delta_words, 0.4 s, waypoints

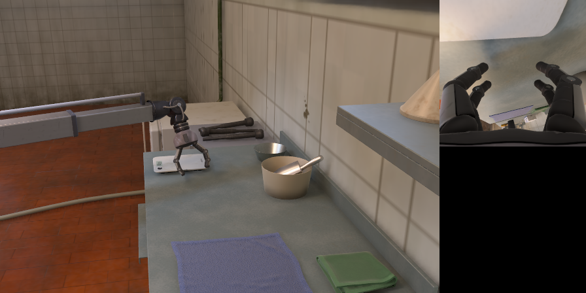R -105 669 1647, 30 89 -34, 94 -22 24, 81, tips 19 -49 147, 18 48 147, -18 49 147, -18 -50 147. Camera 713, 0 33 94, 100 1 0

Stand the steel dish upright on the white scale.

R right 82 up 19 away 43 tipaway 9 ccw 8 tipright 15 close 26t500510500i500481500m500481500r500518500
